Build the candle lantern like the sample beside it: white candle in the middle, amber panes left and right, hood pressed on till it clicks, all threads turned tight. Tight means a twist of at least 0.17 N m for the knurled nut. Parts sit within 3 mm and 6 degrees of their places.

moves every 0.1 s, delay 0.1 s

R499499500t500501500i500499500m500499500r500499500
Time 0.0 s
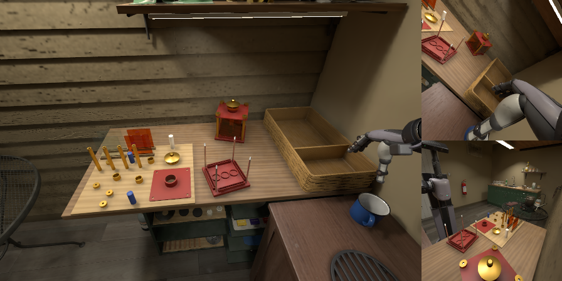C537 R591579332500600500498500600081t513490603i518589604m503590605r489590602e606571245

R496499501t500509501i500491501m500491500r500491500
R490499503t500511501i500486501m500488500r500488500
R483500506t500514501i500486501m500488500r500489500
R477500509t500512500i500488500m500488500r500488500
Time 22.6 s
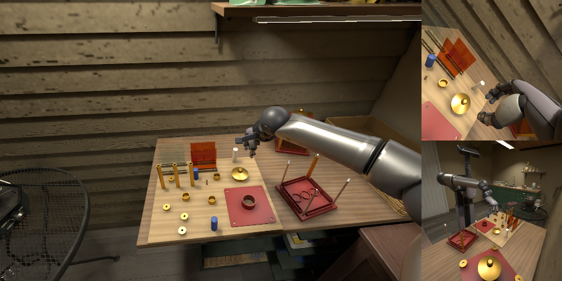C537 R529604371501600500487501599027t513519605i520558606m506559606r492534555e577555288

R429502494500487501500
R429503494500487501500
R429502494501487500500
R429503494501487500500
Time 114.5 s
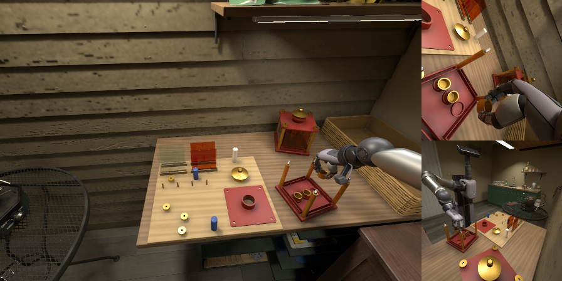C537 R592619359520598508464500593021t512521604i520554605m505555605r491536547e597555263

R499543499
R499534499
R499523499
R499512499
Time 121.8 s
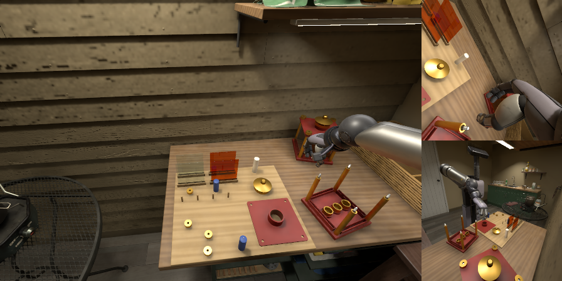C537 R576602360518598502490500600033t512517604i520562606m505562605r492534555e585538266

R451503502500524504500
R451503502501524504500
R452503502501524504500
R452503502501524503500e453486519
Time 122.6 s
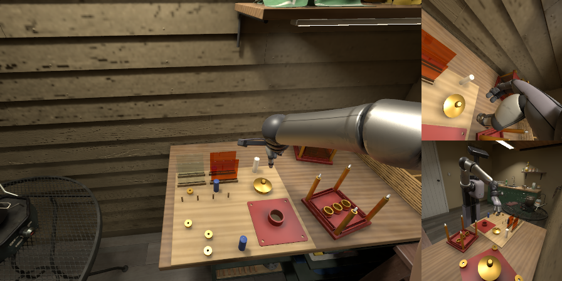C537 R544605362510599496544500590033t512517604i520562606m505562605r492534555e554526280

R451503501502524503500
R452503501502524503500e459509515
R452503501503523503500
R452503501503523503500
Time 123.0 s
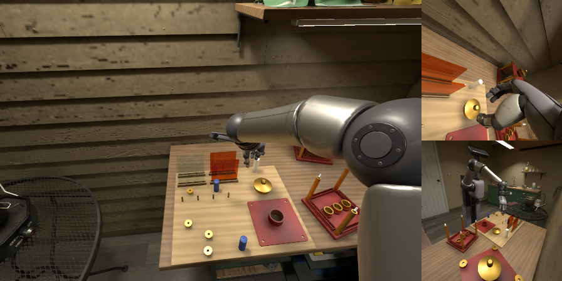C537 R528606363505600496567500574033t512517604i520562606m505562605r492534555e539529285

R451503501503523502500
R452505501503523502500
R454515500502522502500
R460527500502519502500
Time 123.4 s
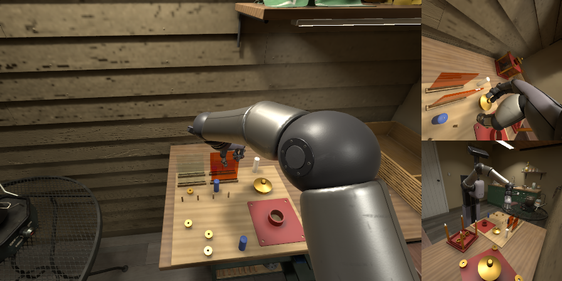C537 R514607364502600498582499557033t512517604i520562606m505562605r492534555e528533288

R471540500502513501500e475534516
R483546500501508501500
R493539499
R498528499
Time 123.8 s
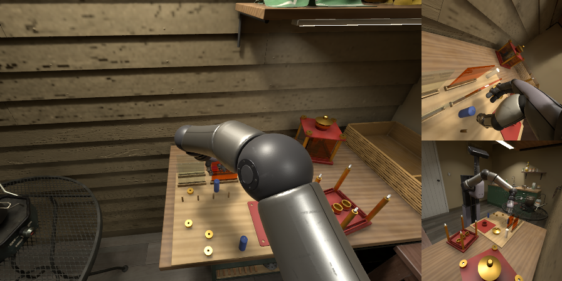C537 R504622364500600499590500543033t512517604i520562606m505562605r492534555e518546294

R500515499501500500500
R500507499
hold
hold
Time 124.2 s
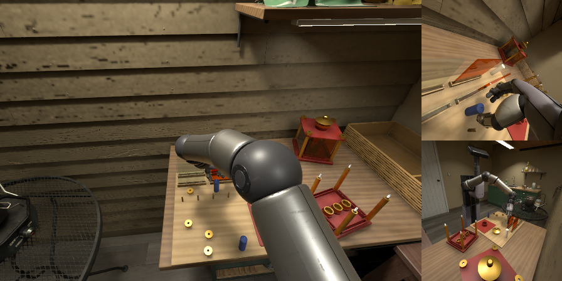C537 R504626364500600500590500543033t512517604i520562606m505562605r492534555e517548295

hold
hold
hold
R501499499
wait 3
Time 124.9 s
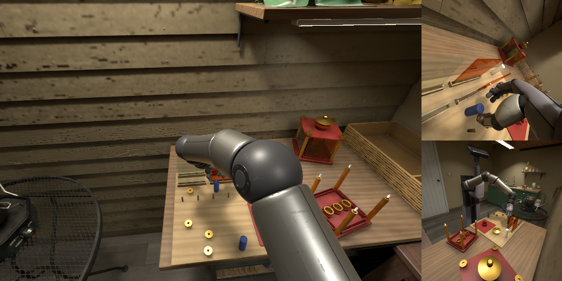C537 R504626364500600500590500543033t512517604i520562606m505562605r492534555e517548295

hold
R500503499
R500507498
R500513498
R500518498
R500518499
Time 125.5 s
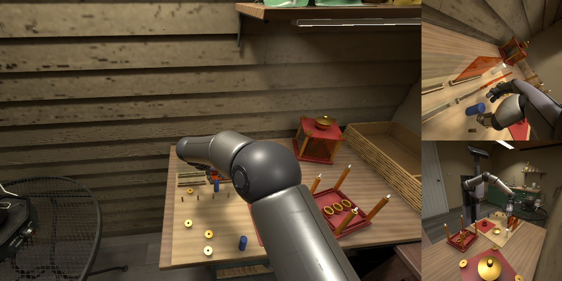C537 R505628364500600500590500543033t512517604i520562606m505562605r492534555e517549295

R500514499t500504500i500495500m500496500
R500508499t500505500i500494500m500495500
R500505499i500494500m500495500
Rt500504500i500494500m500495500
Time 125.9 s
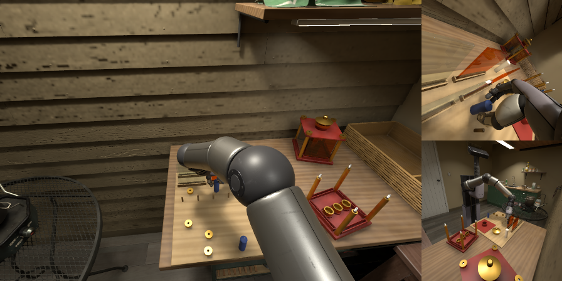C537 R505634364500600500590500543025t512520605i520557606m505558605r492534555e516552296

Rt500504500i500494500m500495500
Rt500504500i500494500m500495500
Rt500504500i500493500m500495500
R500500499t500499500i500499499m500495500
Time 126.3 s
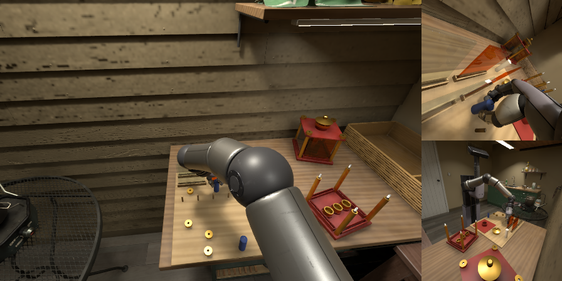C537 R505634364500600500590500543017t512523605i520552606m505553605r492534555e516552297

Rm500495500
Ri499500499m500495500
Rt501507498i499495499m500500499
Rt501512497i499493499m500499498r500500498
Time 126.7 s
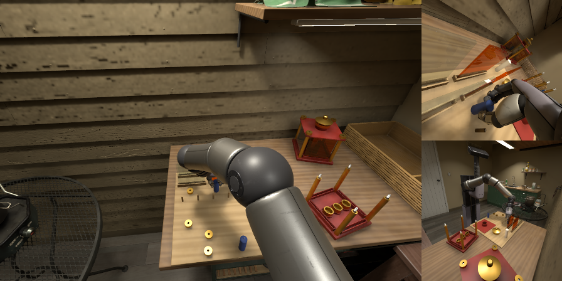C537 R505635364500600500590500543016t512521605i520551605m506548606r492534555e516552297

Rt501512497
R499495499t501510498m500497499r500500497
R499489499
R499477499i498493498r500500498
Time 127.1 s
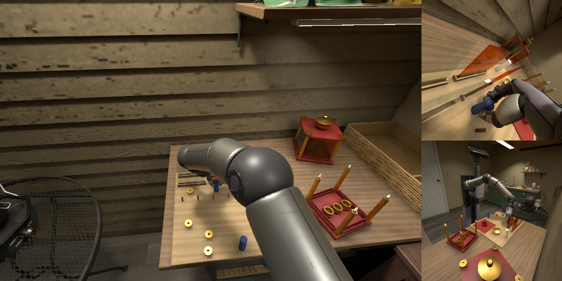C537 R505634364500600500590500543013t512524604i521550606m506550605r492534553e516551296

R500462499r500500498e508481494
R504448499
R510439497r500500498
R523442493
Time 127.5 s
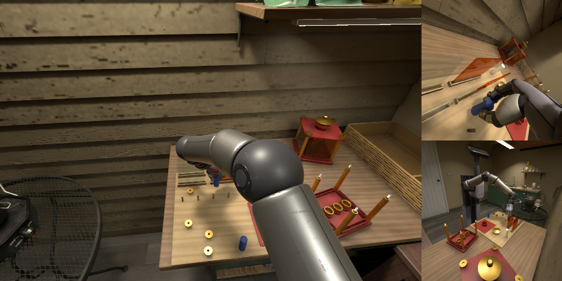C537 R505621364500600500590500543013t512524604i520550606m506549605r492534551e519543293

R539455488r500501498
R554471484e537465481
R563483482499501500500t502510497i499492497r500501498e541469481
R567490481t502512497m499496498e542474481
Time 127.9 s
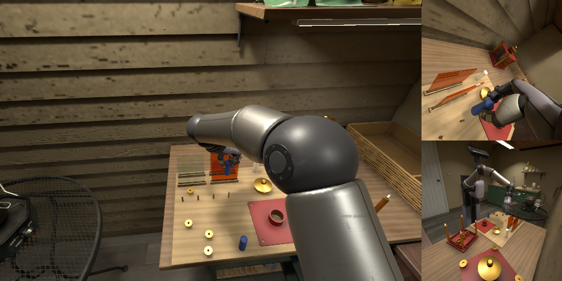C537 R516608361500600500590500543013t512524604i520550606m506549605r492535549e526533288

R567493481t502513497i498491497r500501499e541478480
R567494481e540481479
R567494480e539484479
R567494480500501499500e539487478
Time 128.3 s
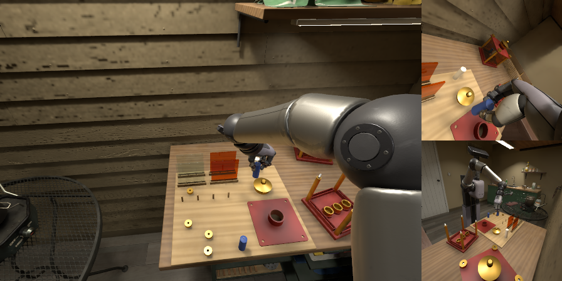C537 R538605355500600500591500542013t512524605i520550606m505549605r492536547e540525281

R567494480
R566494481
R566494481500501500500
R565497482e536499478
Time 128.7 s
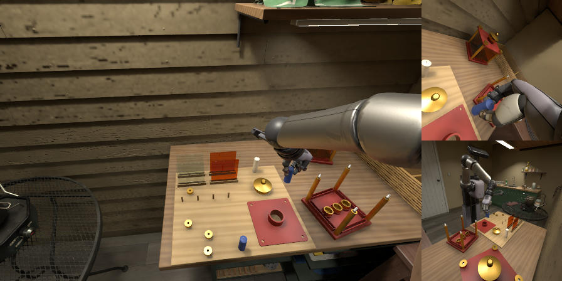C537 R561603348500600500591500541013t512524605i520550606m505549605r492536547e553521274

R564503482e536503481
R559512483e532507487
R553522485e526509494
R540526488e518510500
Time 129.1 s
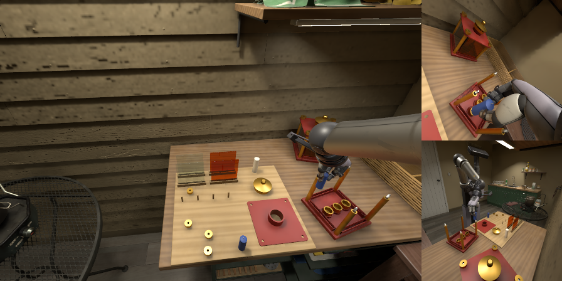C537 R585605341500600500591500541013t512524605i520550606m505549605r492536547e567522266

R526523492t502508498i499492497m500498499
R514516495
R506509498
R501504499
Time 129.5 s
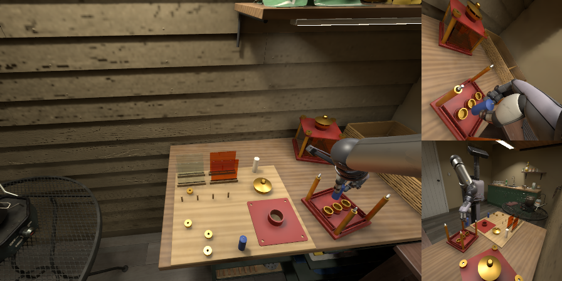C537 R595612339500600500591500541013t512524605i521549606m505549605r492536547e569525267

hold
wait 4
R498499500
hold
hold
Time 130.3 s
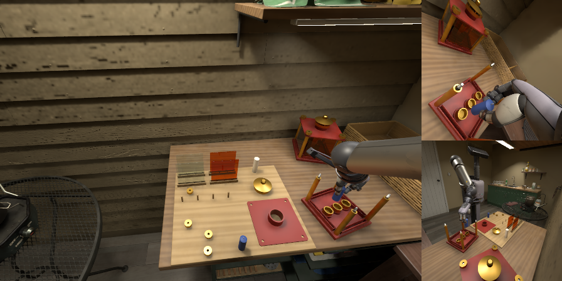C537 R595613339500600500591500541013t512524605i521549606m505549605r492536547e569525268

hold
R500500499501501501500
R501502498502501502500
R501509498503500502500t503509498m500499500
R501517498503500502500
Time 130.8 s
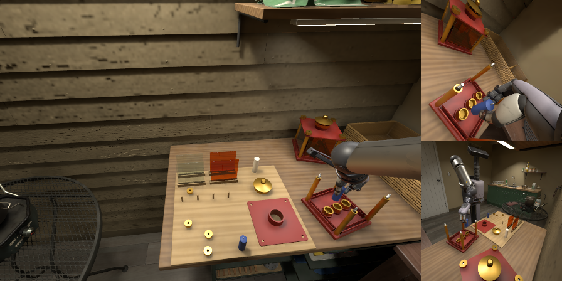C537 R595614338499600501592501540013t512524605i521549606m505549605r492536547e570525267

R500525498
R499529499e501511516
R499525499
R499518500
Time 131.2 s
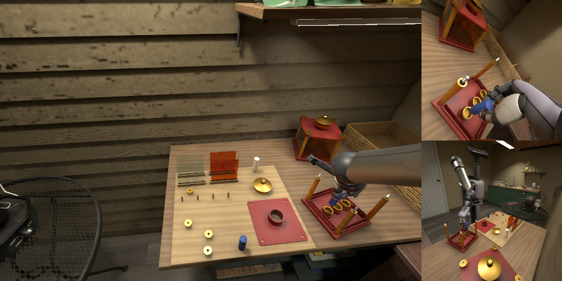C537 R595622338498600503592501540013t512524605i521549606m505549605r492536547e570528272

R499510499
hold
R499501499
hold
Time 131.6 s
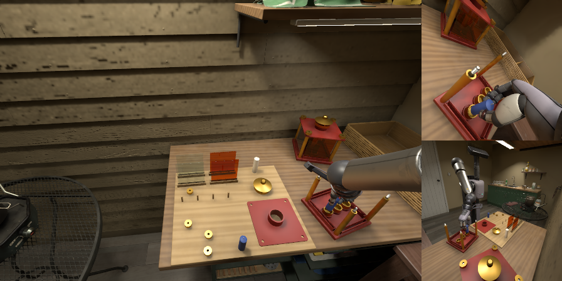C537 R595626338497600503592501540013t512524605i521549606m505549605r492536547e570529273

hold
R499499500
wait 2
R499500500
R499501500499500499500
R499503500498500498500
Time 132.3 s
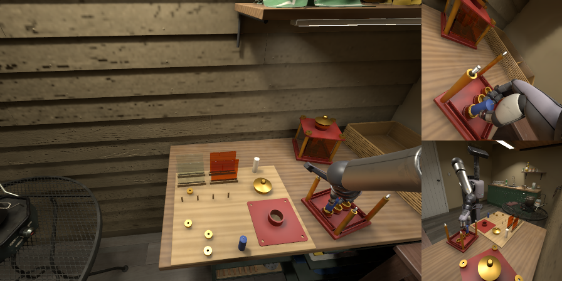C537 R595626338497600503592501540013t512524605i521549606m505549605r492536547e570529274

R499504500
R499505500
R499506500
R499506500
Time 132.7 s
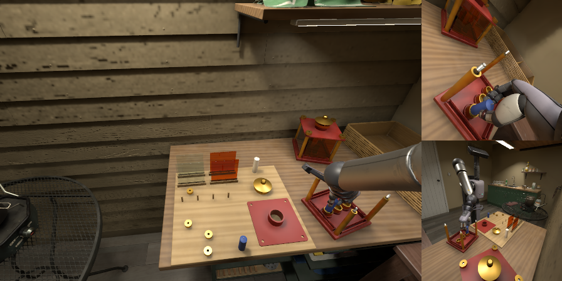C537 R595628338499600501592500540013t512524605i521549606m505549605r492536547e569530275

R499507499
R499506499
R499506499
R499506500
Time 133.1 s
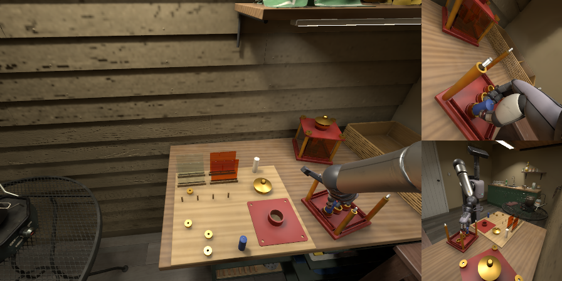C537 R595630338499600501592500540013t512524605i521549606m505549605r492536547e569531277

hold
hold
hold
Rt502509498
R499499499500499500500t501504499i499497499
